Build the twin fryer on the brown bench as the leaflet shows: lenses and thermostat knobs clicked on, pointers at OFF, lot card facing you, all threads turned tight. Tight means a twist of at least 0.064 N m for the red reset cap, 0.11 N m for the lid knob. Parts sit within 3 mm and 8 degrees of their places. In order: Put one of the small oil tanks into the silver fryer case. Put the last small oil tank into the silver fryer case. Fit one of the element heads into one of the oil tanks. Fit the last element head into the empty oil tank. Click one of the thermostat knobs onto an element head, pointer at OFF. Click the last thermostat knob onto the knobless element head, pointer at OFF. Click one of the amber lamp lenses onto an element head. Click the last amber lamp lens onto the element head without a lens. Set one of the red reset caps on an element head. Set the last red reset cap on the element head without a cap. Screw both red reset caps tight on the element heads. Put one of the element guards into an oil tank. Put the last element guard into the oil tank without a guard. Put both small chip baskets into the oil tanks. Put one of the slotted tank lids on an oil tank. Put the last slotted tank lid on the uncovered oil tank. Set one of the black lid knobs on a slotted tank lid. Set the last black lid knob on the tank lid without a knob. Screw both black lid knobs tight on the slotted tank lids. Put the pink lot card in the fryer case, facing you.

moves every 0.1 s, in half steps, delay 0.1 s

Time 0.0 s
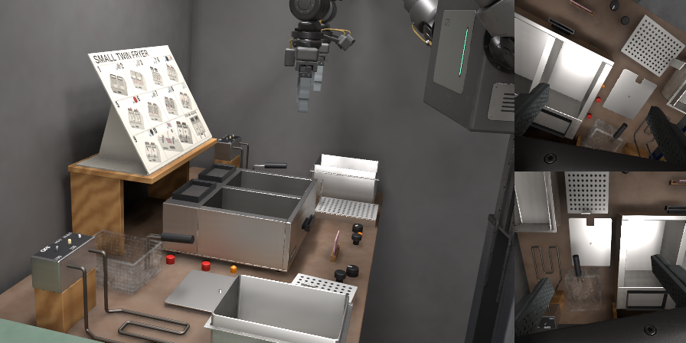C517 R544554641500600500496500400110e580454681 L526551546500600500496500400110e553441502

hold
B500500504
B500500515
B500500530
R497500495 L499500496 B500500545
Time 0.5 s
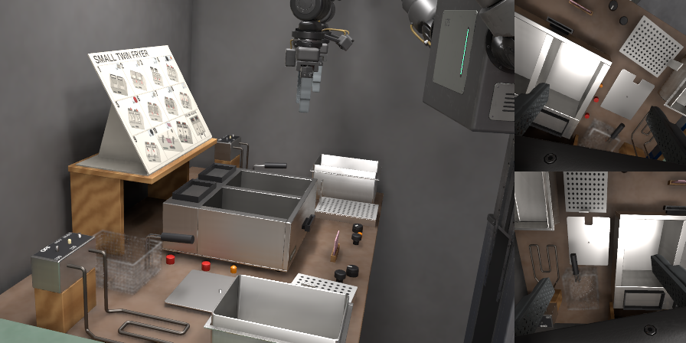C517 R540554637500600500500500400110e575454679 L526551542500600500500500400110e555441499

B500500557
R498498493 B500500566
L501500496 B500500573
R501498498 B500500577
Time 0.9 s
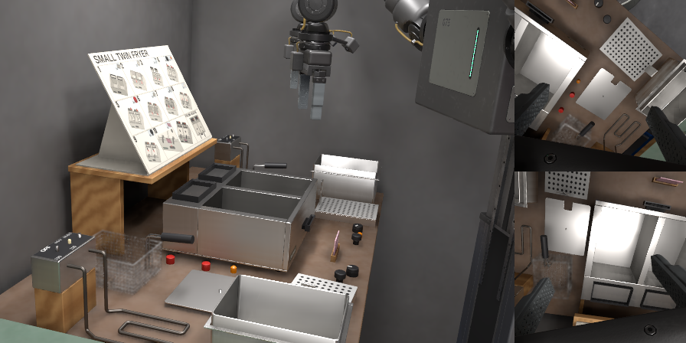C517 R528554620500600500516500401110e559454669 L529551523500600500516500401110e563441488

L502500499 B500500575
B500500572
B500500564
B500500556
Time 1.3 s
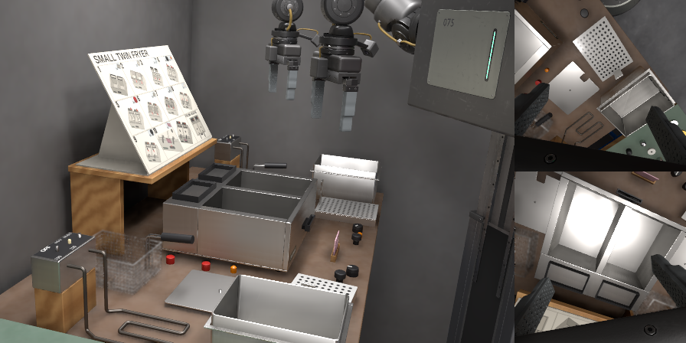C517 R515553591500600500538500408110e531454644 L538552498500600500539500408110e582441470

R501500502 B500500543
R501500504 B500500528
L498498506
R500500506 B508500502
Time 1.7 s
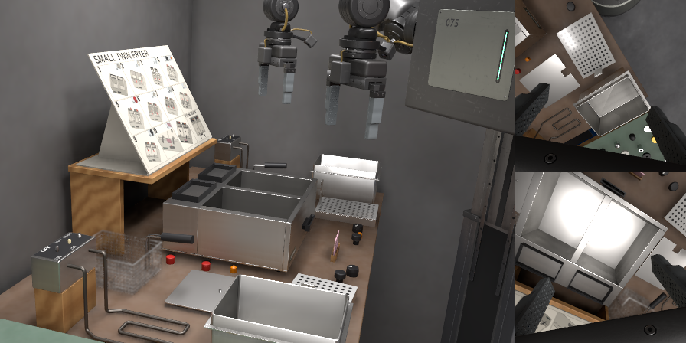C517 R512553580500600500547500412110e523454633 L544551489500600500547500412110e589441465

R500500506 B522500498
B538500499
B549500499
B554500498
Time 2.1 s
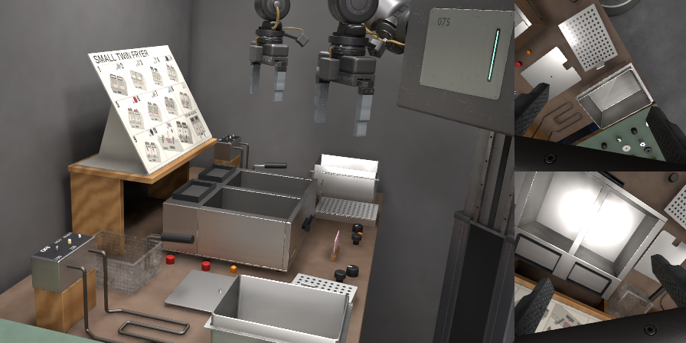C517 R504553577499600499547500412110e516454630 L535550486499600499547500412110e582441461

B551500498
B542500499
B527500499
hold
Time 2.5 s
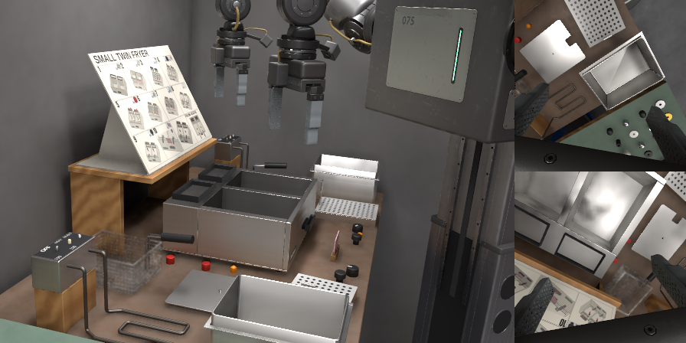C517 R483554566501600500546500411110e498454621 L515552475501600500546500411110e563441452

hold
hold
hold
hold
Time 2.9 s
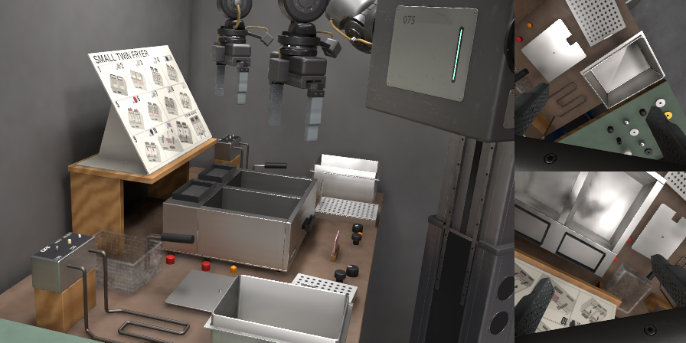C517 R485553567500600500546500411110e496454620 L516551476500600500546500411110e561441451

hold
hold
hold
hold
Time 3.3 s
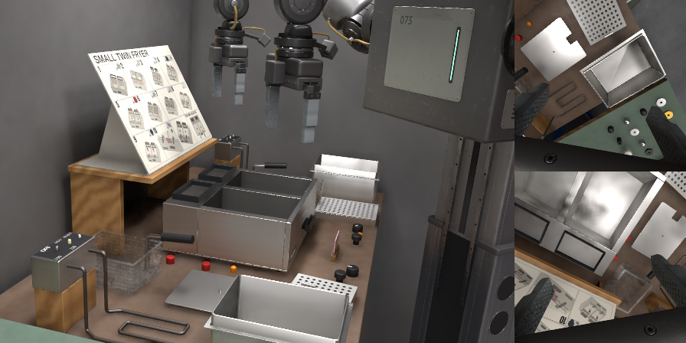C517 R484554567500600500546500411110e496454620 L515551475500600500546500411110e561441451

hold
hold
hold
R498500501
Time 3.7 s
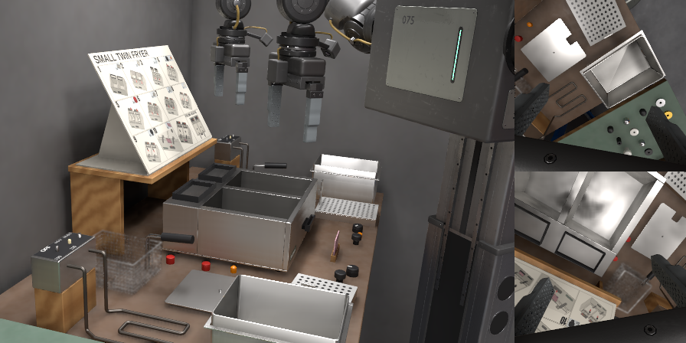C517 R484553567500600500546500411110e496454620 L515551475500600500546500411110e561441451

R498498508
R495494515499498502500
R493492523499498504500e514498523
R489492530499498504500e520496531
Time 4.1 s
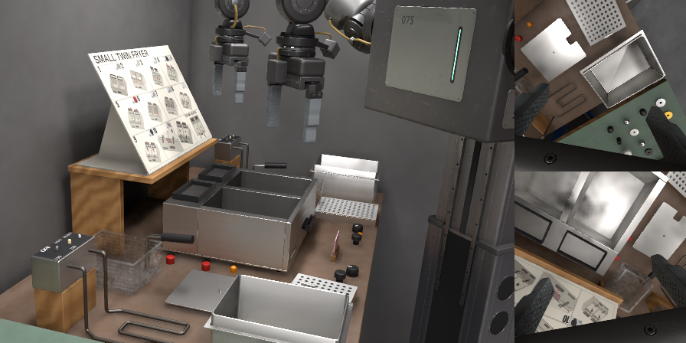C517 R483553569499600500547500412110e497454623 L515551475500600500546500411110e561441451

R485492537497496503500e524498537
R485492543496496505500e528502546
R486492548496494505500e531504551
R488492555496494505500e533508556
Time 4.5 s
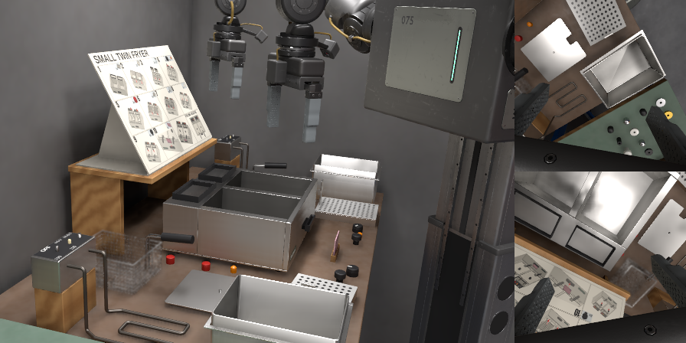C517 R480551577496600497549500413110e502454632 L515551475500600500546500411110e561441451

R489494557494492505500e538512560
R493498558494490505500e541518565
R497506558493488504500e540528567
R500510556493484504500e542536569
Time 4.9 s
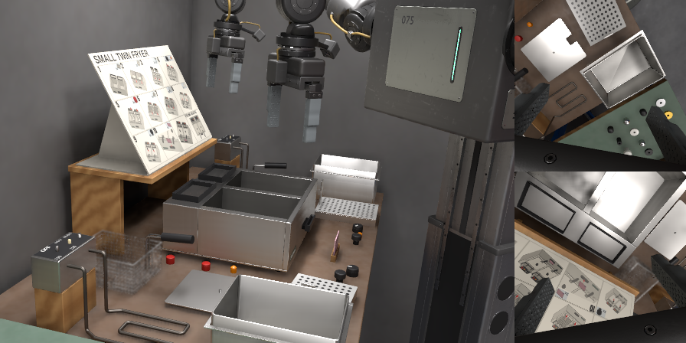C517 R479551588494600492555497416110e510458644 L515551476500600500546500411110e561441451

R505516554491482503500e542544567
R509524547489480503500e539552564
R514532536487476502500e535562563
R518538524485472502500e531572557
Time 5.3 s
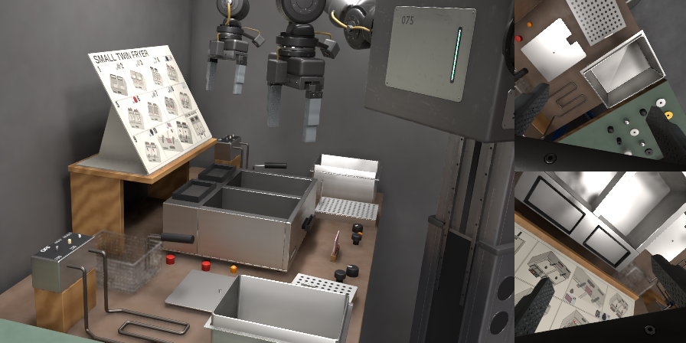C517 R480555598493598484566492425110e518468657 L515551476500600500546500411110e561441451

R519546512485468502500e524582551
R519550499484464504500e516586543
R522554484482458505500e509592534
R524554468480452504500e499596525
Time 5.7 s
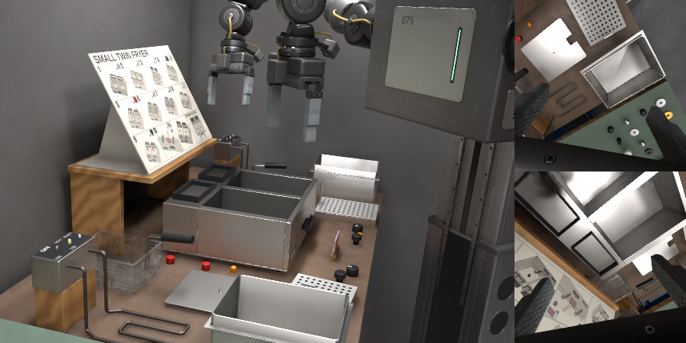C517 R483563599496596473580487441110e521480665 L515551476500600500546500411110e561441451

R525554453479448506500e488596511
R525552439481444509500e475596499
R524548428480440511500e466594488
R527542418481434513500e457590477 Le500500500
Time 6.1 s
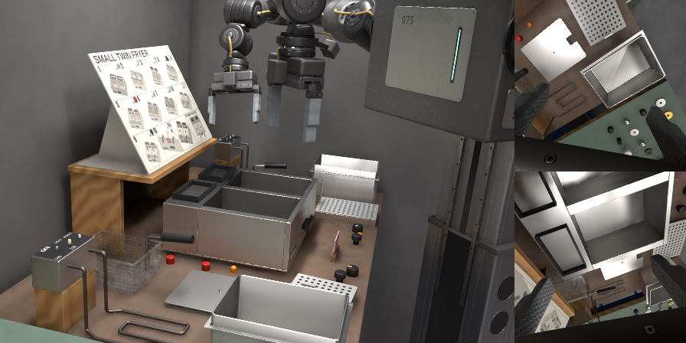C517 R488575587505591459597485480110e518503667 L515551476500600500546500411110e561441451

R526536414480430517500e450580466
R525528405481424521500e437568452
R527524404483422522500e432558442
R523516411487426523500e431536437
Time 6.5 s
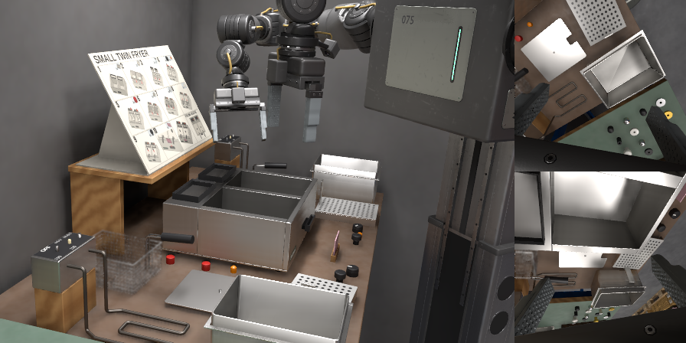C517 R493581570516587453596498529110e507517659 L515551476500600500546500411110e561441451

R523512417488424526500e432524434
R521506425489424528500e432512427
R520502435493424529500e433498423
R515500444495426530500e436482422
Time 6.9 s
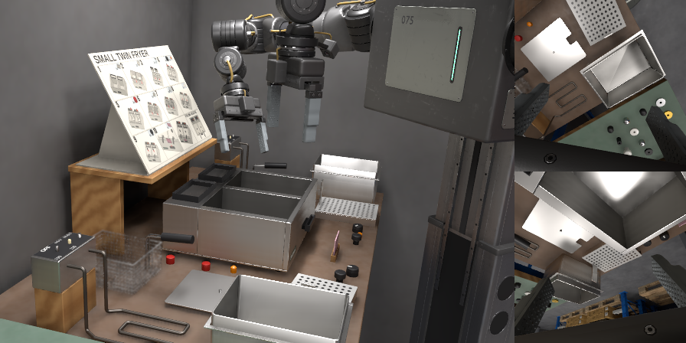C517 R497582557523587456573515567110e497520648 L515551475500600500546500411110e561441451

R510498455498428529500e440470421
R503496463501430530500e448464424
R500494473504432528500e454454425
R493494481506436529500e461448430
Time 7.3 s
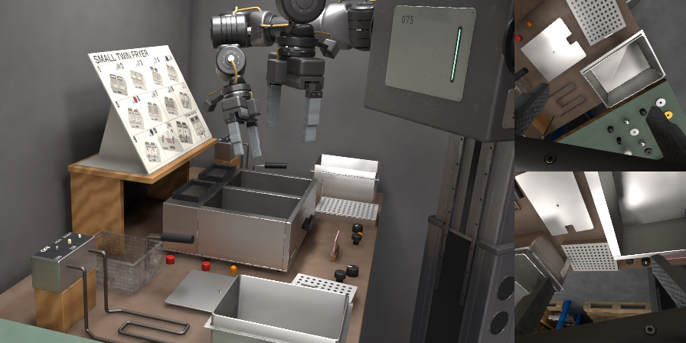C517 R498582548524592469522526594110e483513630 L515551475500600500546500411110e561441451

R489492488506440527500e467440436
R485490493509444526500e472440439
R481488501511448524500e480440442
R477488506512454522500e486442450
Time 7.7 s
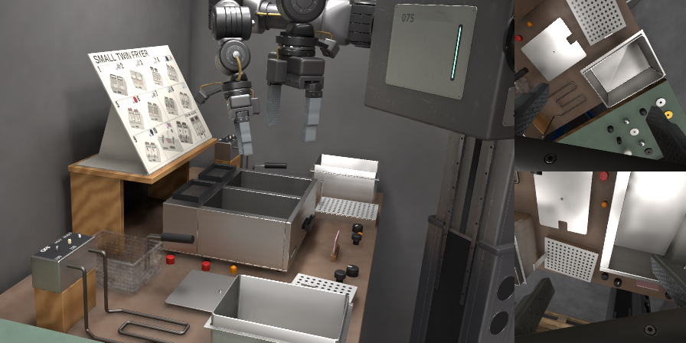C517 R496581546518596481485522596110e479504620 L515551476500600500546500411110e560440451

R475482507513458521500e490440457
R477484508511464518500e494448456
R476486510511468518500e497456461
R478486510510474516500e500456471
